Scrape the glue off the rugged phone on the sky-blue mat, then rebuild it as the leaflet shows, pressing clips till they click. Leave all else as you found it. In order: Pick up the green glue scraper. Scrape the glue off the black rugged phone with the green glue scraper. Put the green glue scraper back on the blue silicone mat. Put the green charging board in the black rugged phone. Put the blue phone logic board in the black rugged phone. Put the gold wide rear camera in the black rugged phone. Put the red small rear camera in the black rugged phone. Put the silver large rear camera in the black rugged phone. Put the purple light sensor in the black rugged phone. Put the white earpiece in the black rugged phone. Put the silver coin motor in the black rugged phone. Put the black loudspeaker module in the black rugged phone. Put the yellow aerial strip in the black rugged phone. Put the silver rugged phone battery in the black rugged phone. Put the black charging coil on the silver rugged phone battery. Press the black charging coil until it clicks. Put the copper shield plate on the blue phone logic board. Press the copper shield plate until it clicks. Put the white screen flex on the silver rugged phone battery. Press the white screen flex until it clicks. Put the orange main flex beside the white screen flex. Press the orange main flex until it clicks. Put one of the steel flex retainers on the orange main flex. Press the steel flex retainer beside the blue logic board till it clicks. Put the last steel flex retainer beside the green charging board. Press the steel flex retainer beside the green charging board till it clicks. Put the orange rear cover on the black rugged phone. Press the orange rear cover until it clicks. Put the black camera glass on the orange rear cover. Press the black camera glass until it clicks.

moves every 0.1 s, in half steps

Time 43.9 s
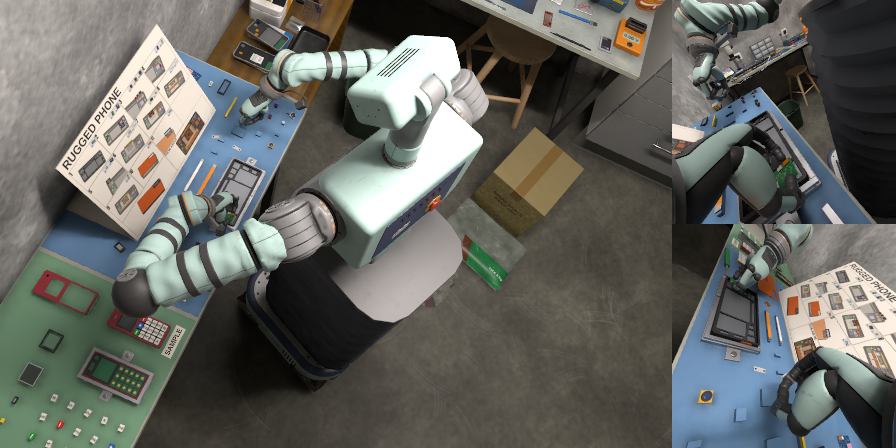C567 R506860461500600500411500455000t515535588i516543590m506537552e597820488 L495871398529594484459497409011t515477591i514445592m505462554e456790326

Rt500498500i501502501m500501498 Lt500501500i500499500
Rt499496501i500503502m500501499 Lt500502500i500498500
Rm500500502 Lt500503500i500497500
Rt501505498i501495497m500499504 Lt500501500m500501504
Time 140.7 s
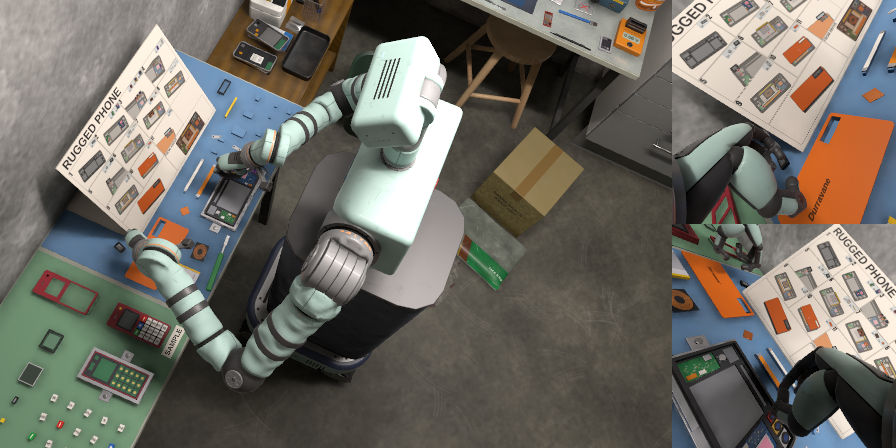C567 R494860424499600500401499511000t514535588i516543589m506537556e563838471 L442864371501600501573500432015t514480591i514441592m505464562e506827298

R533500601500446500500t504517488i505485488 L418534512499492503500
R533498601500444500500t503512491i504488491 L434530520
R536496602499448498500t502508494i503492494m500500498 L457520516
R535496600499456498500t501504497i502496497m500500498 L476508510
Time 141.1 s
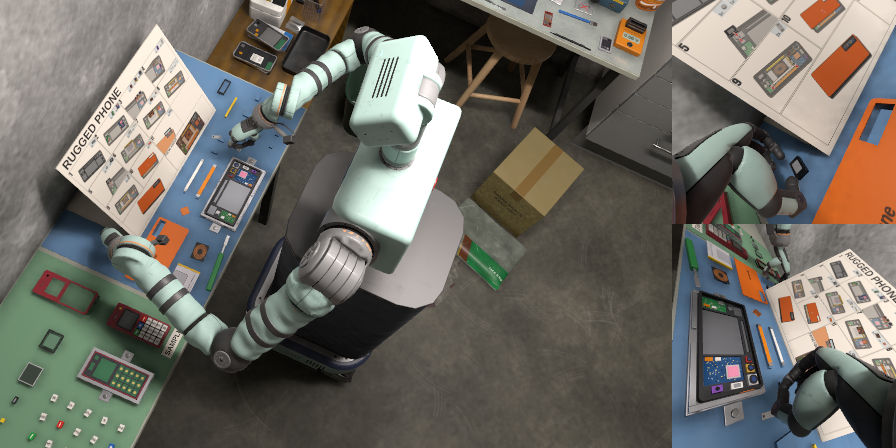C567 R501860446500600500404500472000t514535588i516543590m506537553e575821501 L429870375500600500575500433015t514480591i514441592m505464562e500829308

R531496591500466500500t500499500i501501500m500500498 L492500506
R524498577500474500500t500497501i500503501m500501499 L498498501
R516498552500484500500m500501502
R508496529500492500500t501501499i500499499m500500504
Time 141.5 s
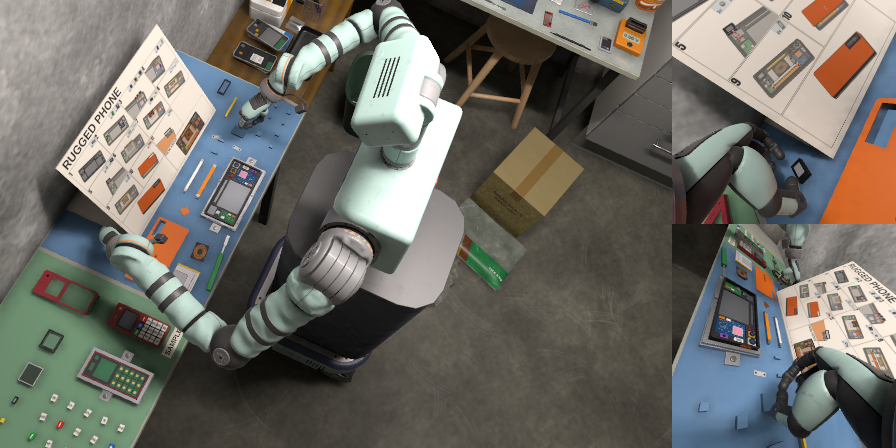C567 R505860459499600500410499457000t514533589i517545590m506538552e585806512 L429870375500600500575500433015t514480591i514441592m505464562e499829309

R506498513500496500500t503513491i503487491
Rt500499502i499502502m499499509 L502498499
R502498499t500498503i500503503
hold
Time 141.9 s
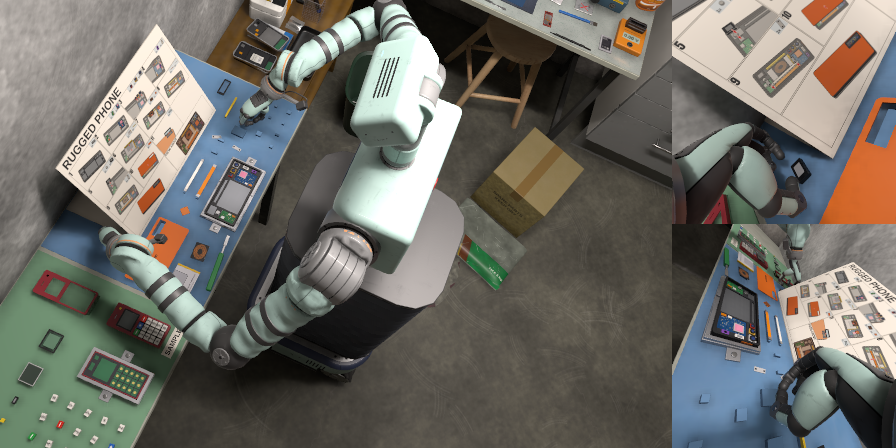C567 R506860461499600500411499455000t514533589i516545591m505536561e586805513 L429871375500600500575501433015t514480591i514441592m505464562e499829309

Rt500501501i500500501
Rt501508494i501493494m500500499
R501498497t503518486i503483485m500500497 L501496497
Rt505522481i505480480
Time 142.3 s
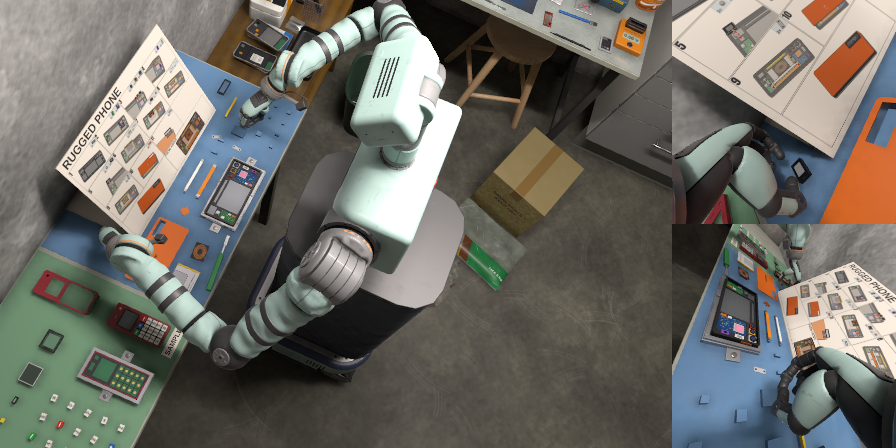C567 R506860461499600500411499455000t514536588i518543589m505536561e586805513 L429871375499600500575501433015t514480591i514441592m505464562e499829309

Rt504517487i503484487m500500497
Rt503513490i503487490m500500497
Rt503509493i503491493
Rt502505496i502495496m500500497
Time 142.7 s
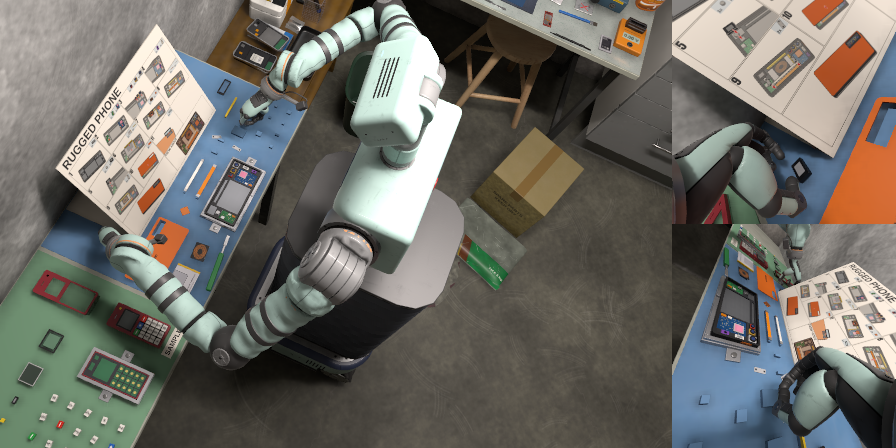C567 R506860461499600500411499455000t513536588i516543590m505537557e586805513 L429870375499600500575501433015t514480591i514441592m505464562e499829309

Rt501500499i501499499 L503500501
Rt500496501i499503502m500500498 L503502503
Rt500496501m501500498 L503504503
Ri499502501m500501499 L506508504
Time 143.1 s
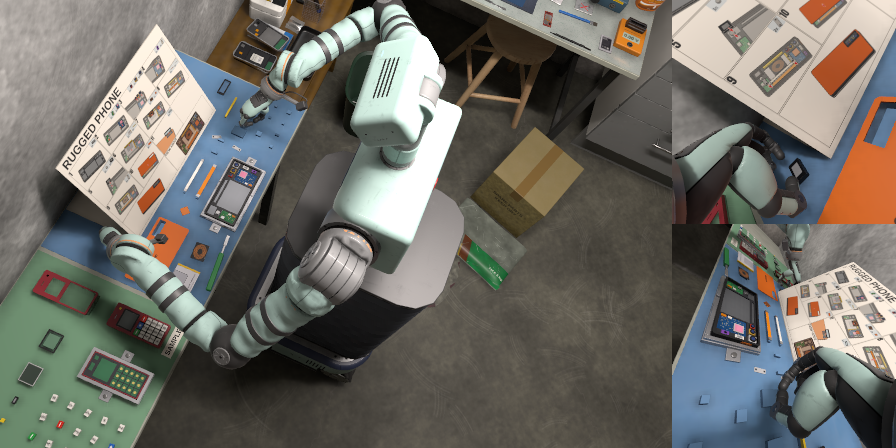C567 R506860461499600500411499455000t514532589i517546591m505537554e586805513 L429872376499600500575501433015t514480591i514441592m505464562e500829310

Rt501507496i501493495m500500501 L506512504
Rt503518488i504483486m500500502 L503512501
Rt505524481i505479480m500500501 L502508499
Rt505520485i504482485m500500498 L502504499
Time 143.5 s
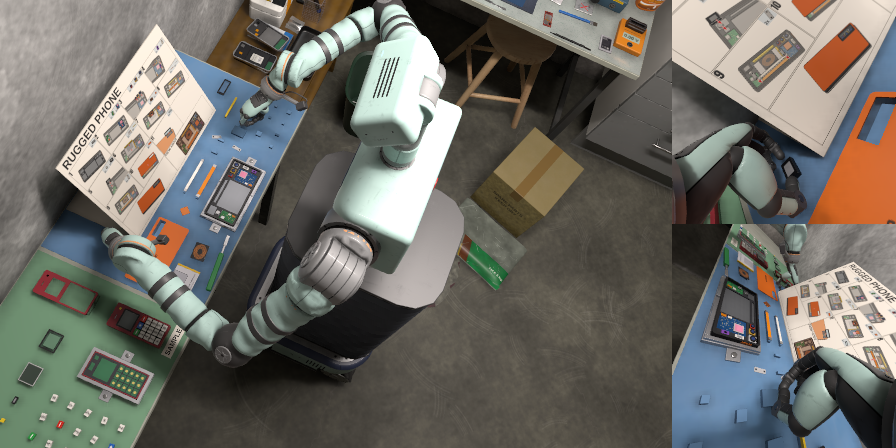C567 R506860461499600500411499455000t514535587i517543589m505537556e586805513 L429874376500600500575500433015t514480591i514441592m505464562e501830311

Rt504516488i504485488
Rt504512491i504489491m500500498 L502498499
Rt503509494i503492494m500500498
Rt502504497i502496497m500500498
Rt501499500i501501500m500500498 Lt500498500i500502500
